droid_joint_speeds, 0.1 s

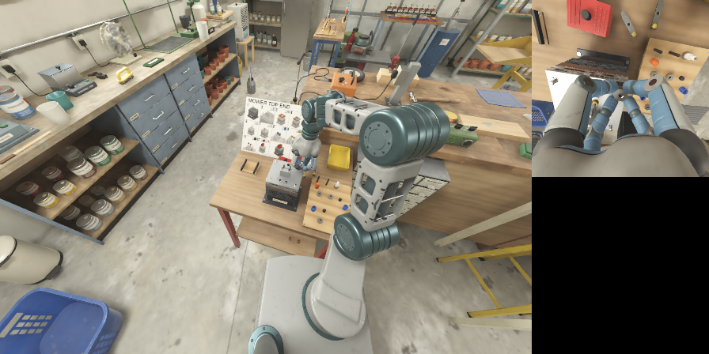R joints 18 -43 10 109 0 60 160, 532 103 177, 0 0 -100, -70 -72 0, 22, tips 0 -19 158, 19 0 157, 0 21 158, -19 0 157. Torso joints 581. Base. Camera 13 175 749, 60 10 -80, 16 -99 0

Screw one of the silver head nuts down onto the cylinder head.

[0.00, -0.01, -0.01, 0.01, 0.00, 0.00, 0.00, 0.83, 0.000, -0.025, 0.002, 0.025, 0.000, 0.002, 0.000, 0.025, 0.002, -0.026, 0.000, 0.002, 0.000, 0.000, 0.000, 0.00]
